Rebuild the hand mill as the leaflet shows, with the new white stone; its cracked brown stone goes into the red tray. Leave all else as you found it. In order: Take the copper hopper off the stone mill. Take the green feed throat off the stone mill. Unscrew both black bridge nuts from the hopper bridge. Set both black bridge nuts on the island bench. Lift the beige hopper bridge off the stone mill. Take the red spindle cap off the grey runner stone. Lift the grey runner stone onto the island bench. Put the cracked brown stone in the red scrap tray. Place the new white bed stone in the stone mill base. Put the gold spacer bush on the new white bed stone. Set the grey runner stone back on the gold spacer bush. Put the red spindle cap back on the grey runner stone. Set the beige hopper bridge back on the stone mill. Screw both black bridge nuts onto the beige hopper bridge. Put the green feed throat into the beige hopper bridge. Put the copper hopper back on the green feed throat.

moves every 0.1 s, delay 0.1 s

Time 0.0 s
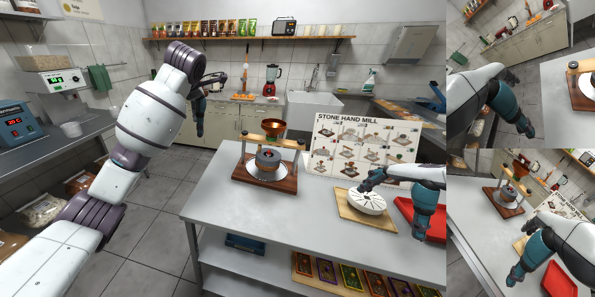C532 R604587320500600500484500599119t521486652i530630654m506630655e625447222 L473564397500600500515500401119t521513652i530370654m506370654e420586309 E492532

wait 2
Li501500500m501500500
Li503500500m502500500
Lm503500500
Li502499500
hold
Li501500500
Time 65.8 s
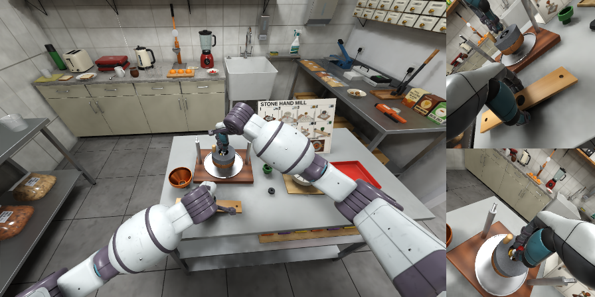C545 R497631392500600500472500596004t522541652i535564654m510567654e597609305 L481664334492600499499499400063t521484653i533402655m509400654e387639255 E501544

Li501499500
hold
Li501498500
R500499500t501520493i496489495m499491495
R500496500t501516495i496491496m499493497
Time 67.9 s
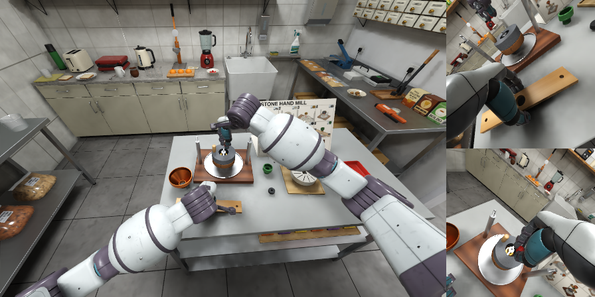C545 R501620384500600501472499596007t521539653i534565655m509568654e603605305 L481664335492600499499499400064t521484653i534400655m509400654e387639255 E501544

R524508451t501507498i499495498 Li500499500
R524510452t501508498m500497499e533503469
R526514455e535501466 Li500500499
R529519458e536500462 L500500500
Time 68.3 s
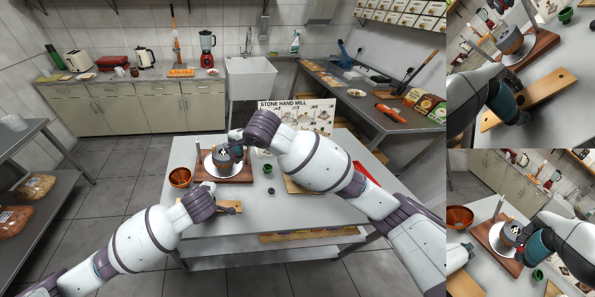C545 R511622363500600501472499596006t521539653i534564654m509568654e617608292 L481664334492600500499499400064t521484653i533399655m509400654e386639255 E501544

R531526463 L500491500
R532531468 L500478501i500501501
R532534472t501506499m500498499 L501464502i500501501
R530539476t501504499i499496499 L502457503500501500500t500502500i500499500m500498500e507494523
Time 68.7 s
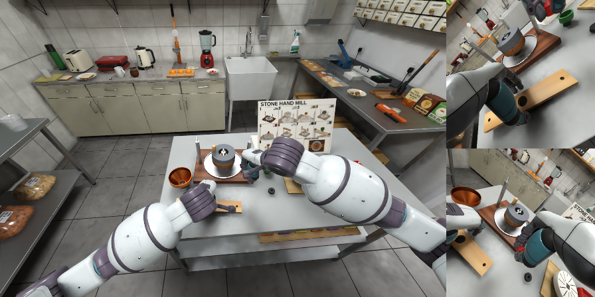C545 R524632347500600501472499596006t521540653i534565654m509568655e633607273 L481659334492600499499499400064t521484653i533399654m509400654e387639257 E501544

R523544483t501505499 L505454509500503500500t500506500i500495500m500494500e509491531
R514548489 L508455517499505499500t500509500i500492500m500491500e514490535
R506543495 L511457524499506498500t500510500i500490500m500490500e516489537
R502533499 L512459528500507498500t500511500i500490500m500489500
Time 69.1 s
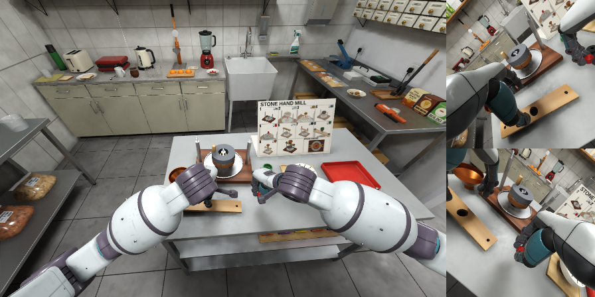C544 R534651339500600500472500596007t521539653i534564655m509568654e642606257 L483640339493600500495499400074t521489653i534394655m509395654e391636269 E501544

R500524500t501507498i498496498 L513463532500507498500t500511500i500489500m500489500
R500516500t501506498 L512468536500507498500t500511500i500489500m500489500
R500508500t501505499 L512474541500507498500t500511500i500490500m500490500
R500502500 L511479544500506498500t500510499i500491499m500490500
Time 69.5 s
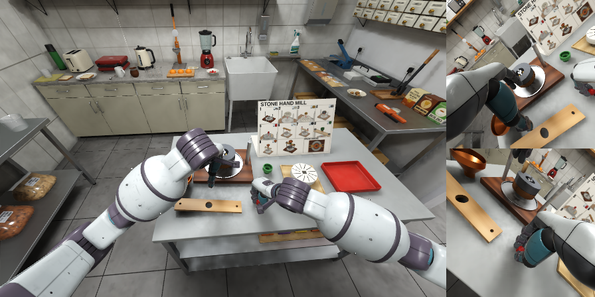C545 R535662339500600500472500596007t521539653i533565655m509568654e642609253 L488624352496600500485499401103t521503653i534380655m509380654e398630285 E501544

L510485547500506498500i500494499m500493500
L509488548501505498500m500496500
L509490549501505498500
L509494547501505498500e510484521
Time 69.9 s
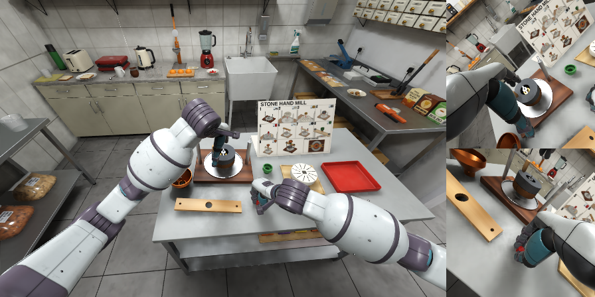C545 R535662339500600500472500596007t521539653i533565654m509568654e641610253 L493617372498600499476499403119t521513652i534370654m509371655e405623297 E501544

L508507540501504498500
L505520530501503499500
L502523516
L500518506
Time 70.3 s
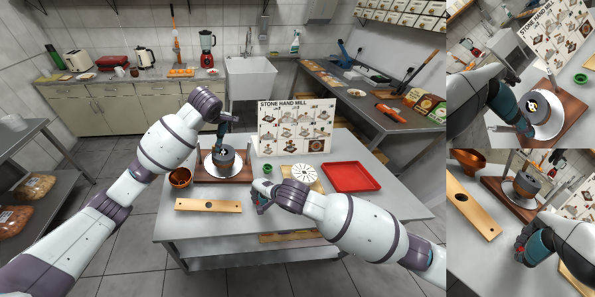C545 R535662338500600500472500596007t521539653i533565654m509568654e641610253 L496619389499600499469498405119t521513652i534370654m509370655e409619303 E501544

L500511501
L500505499
hold
hold
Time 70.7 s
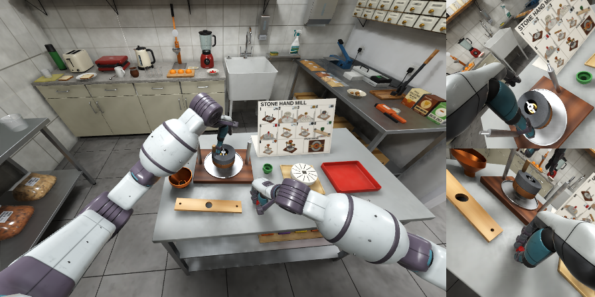C545 R535662339500600500472500596007t521539653i533565654m509568654e642610253 L497623391500600500469500405119t521513652i534370654m509370655e409620302 E501544

hold
hold
hold
R500502500
R500503500
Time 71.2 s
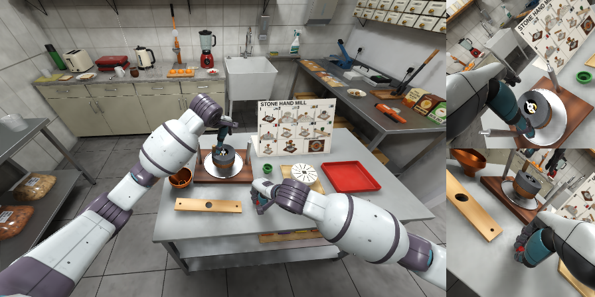C545 R535662339500600500472500596007t521539653i533565654m509568654e642610253 L497624391500600500469500405119t521513652i534370654m509370655e409621302 E501544

R500504500
R500504500
R500504500
R500500500t501507498
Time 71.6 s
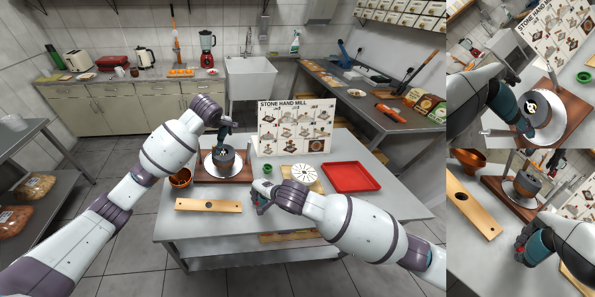C545 R535663339500600500472500596007t521539653i533565654m509568654e641610253 L497624391500600500469500405119t521513652i534370654m509370655e409621302 E501544

hold
hold
hold
hold
hold
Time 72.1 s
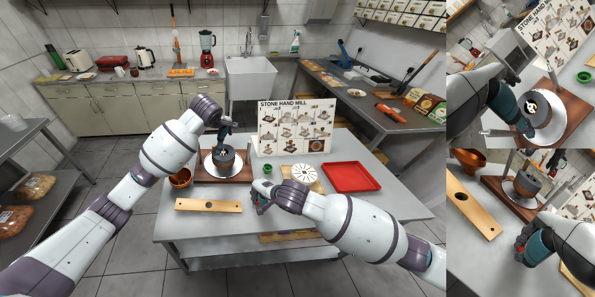C545 R535663339500600500472500596007t521539653i533565654m509568654e641610253 L497624391500600500469500405119t521513652i534370654m509370655e409621302 E501544

R500501500t501508498i499495498m500497499 L500509500
R500502500t501510498 L500517501
Rt500503499i500498499m500499499 L499522500
Rt500499500i500501500m500501500 L499521501
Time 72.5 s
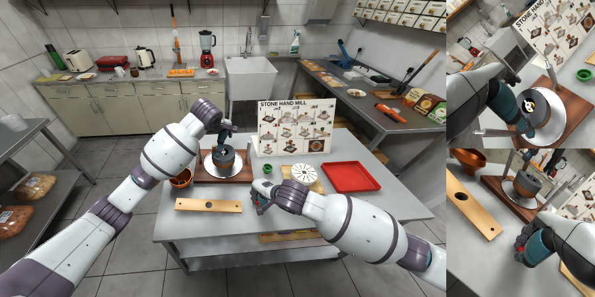C545 R535663339500600500472500596006t521539653i533565654m509568654e641610253 L497629391500600500469500405119t521513652i534370654m509370655e409622300 E501544

R500503500 L500522500
Rt500499500i500502500m500501500 L500522500t500494502i500502501m500501500
Rt500499500m500502500 L500520500t500491501i500505501m500505500
Rt500496500i500504500m500504500 L500516500i500508501m500508500
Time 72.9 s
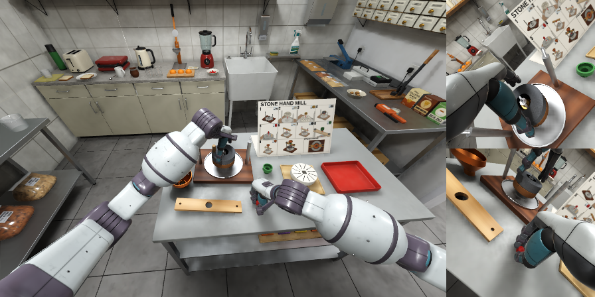C544 R535663339500600500472500596009t521538652i534566654m509569654e641610253 L496638391500600500469500405119t521510653i534372654m509371655e408625297 E501544

Rt501491500i500511500m500510500 L500509500t500496500i500509500m500510500
Rt501488500i500519500m500515500 L500503501t500492502i500503501m500503500
Rt501488501i500520500m500515500 Lt501472503i499510503m500509501
Rt500491501i499516500m500511500 Lt502453501i499519504m499518500
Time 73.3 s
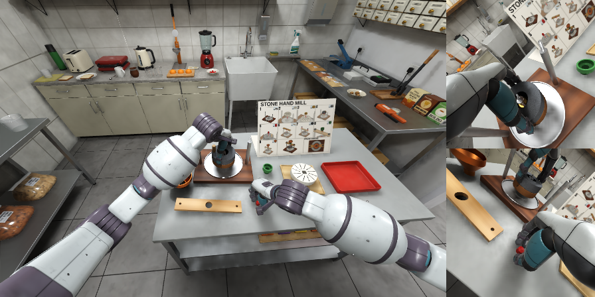C544 R535664339500600500472500596030t522530652i533579653m509581654e641610253 L496641391500600500469500405109t521507653i534376655m509378654e408627295 E501544

Rt500500501i500506501m500503501 Lt503448498i499524503m499522499
Rt500505501i500500501m500498501 Lt503449497i499526502m499523499
R501500500t500506501i501498501 L500499502
R501491500t500506500i501496500m500495500 L500490502
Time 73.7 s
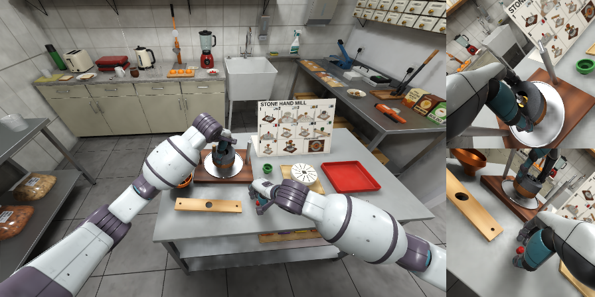C544 R535663339500600500472500596039t521528654i533589654m509586655e641610253 L496641391500600500469500405106t521504654i534377655m509378655e408627295 E501544

R500478501i500495500 L501479501
R499461502i500495500 L501469501
R497453503t500503499i500501500 L500464501
R490455512t499491502i500512503m500511502 L501459501
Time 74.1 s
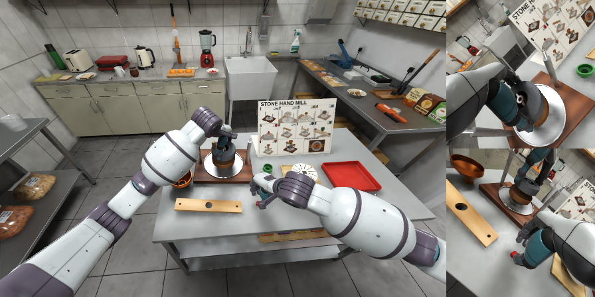C545 R534651339500600501472499596029t522533653i534583655m509582654e642608255 L496633391500600500469500405106t521504653i534377655m509378655e408625297 E501544

R482463524t499469502i500527503m501532502e481501538 L500452500e502481519
R475472535t500457499i500537500m500543500e472506545 L494448501e499478520
R471480540t501464496i500532496m500535498e466508546 L485450502e494478517
R469484541 L469465502
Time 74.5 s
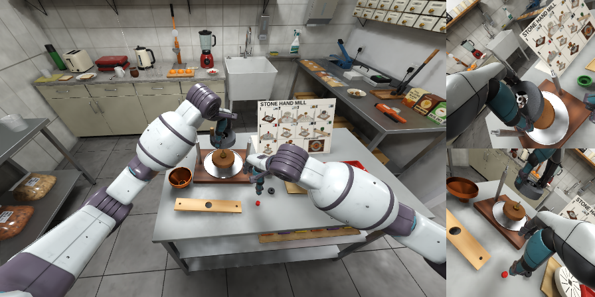C545 R526636351500600500472500596100t521499655i534618657m509619656e635607269 L495613391500600500469500405106t522504653i534377655m509378655e409617304 E501544

R469483541 L454478502
R469483541 L445489502
R470483541 L444493503
R470483542 L445494503
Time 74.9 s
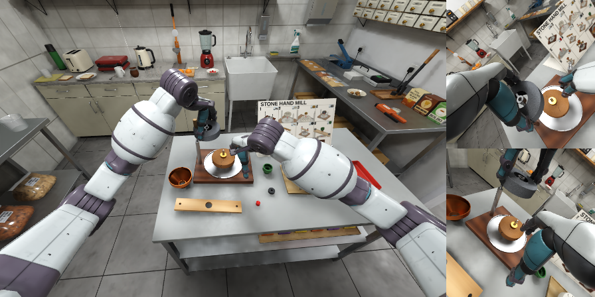C545 R513629369500600499472501596119t522486652i534629654m509630655e619610288 L475605392500600500469500405106t522504653i534377655m509378655e398613304 E501544

R471485541 L446495503
R472494540e466493529 L447501504
R474507536e470496522 L450510505
R484526522 L459524507
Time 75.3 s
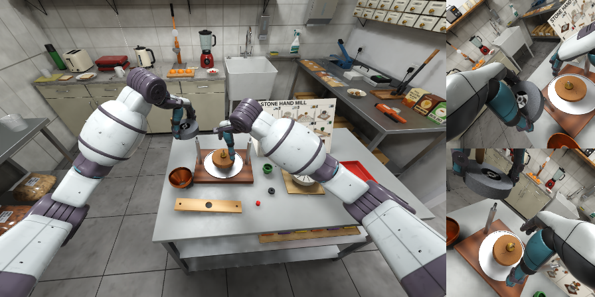C545 R500625387500600499472501596119t522486652i534630654m509631655e603607303 L452606394500600500469500405106t522504653i534377655m509378655e384611296 E501544

R494539508 L471539507t501450497m500523499
R501537501 L485548505
R503524499 L495549502
R502512498 L500551500
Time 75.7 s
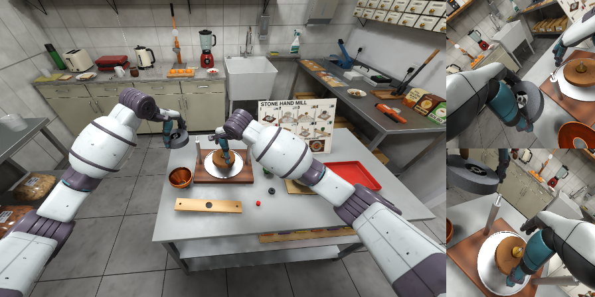C545 R497638391500600499472501596119t522486652i534630654m509631655e597611303 L441624397500600499469499405106t521503653i534377655m510378655e377615285 E501544

L500553499
L500552499
L500549499
L501542499
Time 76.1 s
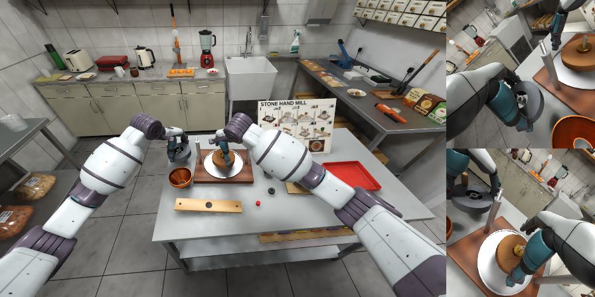C545 R497640391500600500472500596119t522486652i534630654m509631655e598613302 L440647397500600499469499405106t521503653i534377655m510378655e379622278 E501544

L501532499
L501520499
L501513499
L501506499
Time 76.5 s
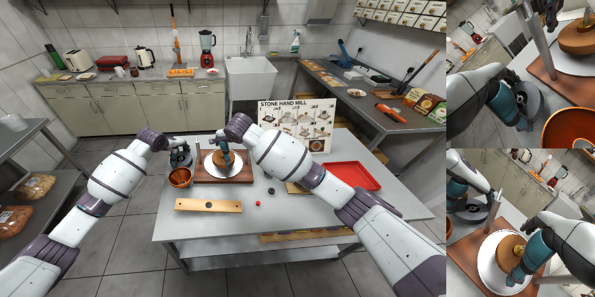C545 R497640391500600500472500596119t522486652i534630654m509631655e597613302 L440661397500600500469499405106t521503653i534377655m510378655e380627273 E501544

hold
hold
Lt504450498i498526503
hold
